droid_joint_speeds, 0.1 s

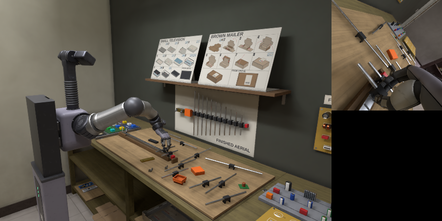R joints 139 52 32 112 -97 -94 134, 443 -317 73, -3 -3 -100, 3 -100 3, 11, tips 13 27 104, 20 51 105, 6 50 105, -9 36 47. Torso joints 680. Base. Camera -332 -1264 572, 62 75 -22, 77 -63 0

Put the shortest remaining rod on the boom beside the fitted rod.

[-0.05, -0.01, -0.04, 0.02, -0.03, 0.06, 0.06, 1.00, 0.000, 0.000, 0.000, 0.000, 0.000, 0.000, 0.000, 0.000, 0.000, 0.000, 0.000, 0.000, 0.000, 0.000, 0.000, 0.00]
